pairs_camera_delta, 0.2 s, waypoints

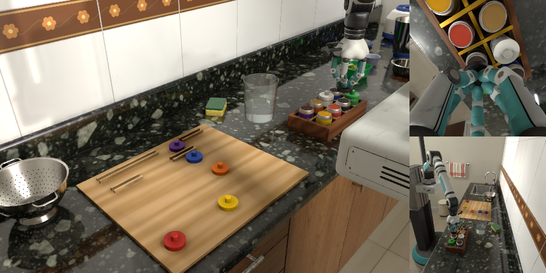R 467 -179 1220, 3 86 50, 58 -43 70, 9, tips 0 -12 146, 12 -4 146, 8 11 147, -8 10 146, -12 -4 146. Base. Camera 1463, -3 -86 -50

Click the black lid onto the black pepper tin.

position x=+1 y=+9 z=+4 grip=-9 thumb thumb_x=+0 thumb_y=+16 thumb_z=-10 index index_x=-20 index_y=+8 index_z=-14 middle middle_x=-14 middle_y=-20 middle_z=-17 ring ring_x=+11 ring_y=-17 ring_z=-13 little little_x=+21 little_y=+6 little_z=-14
